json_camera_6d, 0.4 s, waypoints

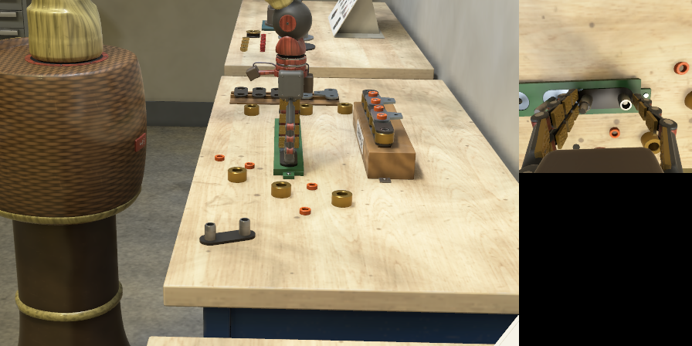R 64 -53 1867, -1 94 34, -2 34 -94, 91. Base. Camera 623, 1 -94 -34
{"arm": {"position": [0.064, -0.053, 1.867], "rotation": [1.000, 0.015, -0.016, -0.020, 0.342, -0.939], "gripper": 0.091}, "base": [0.000, 0.000, 0.000]}

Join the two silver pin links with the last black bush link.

{"arm": {"position": [0.064, -0.077, 1.857], "rotation": [1.000, 0.014, -0.016, -0.020, 0.341, -0.940], "gripper": 0.097}, "base": [0.000, 0.000, 0.000]}
